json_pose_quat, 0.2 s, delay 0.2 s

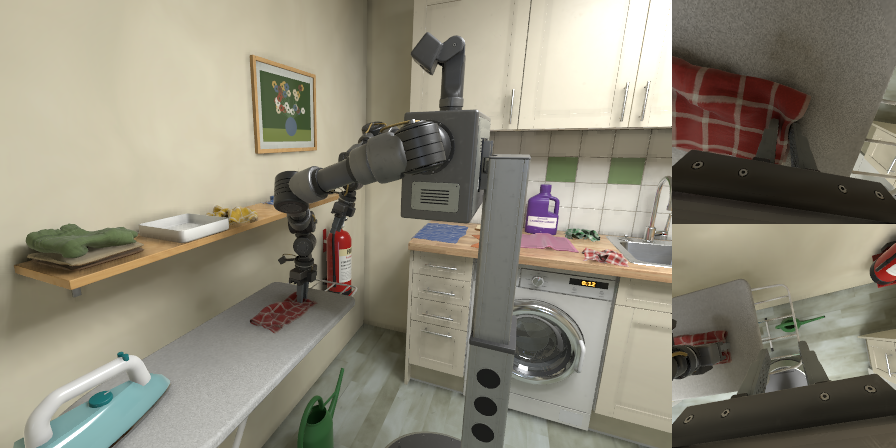R 499 -165 1101, 34 4 -94, 3 -100 -4, 40. L 522 63 893, 9 0 -100, -5 -100 -1, 17. Base. Camera -136 1072 1451, 44 -87 -23, -89 -46 -1
{"right": {"position": [0.499, -0.165, 1.101], "rotation": [0.020, -0.985, -0.010, -0.172], "gripper": 0.040}, "left": {"position": [0.522, 0.063, 0.893], "rotation": [0.002, -0.999, 0.023, -0.044], "gripper": 0.017}, "base": [0.000, 0.000, 0.000]}

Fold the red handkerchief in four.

{"right": {"position": [0.499, -0.165, 1.100]}, "left": {"position": [0.522, 0.069, 0.891], "rotation": [-0.001, -0.999, 0.023, -0.044], "gripper": 0.006}}
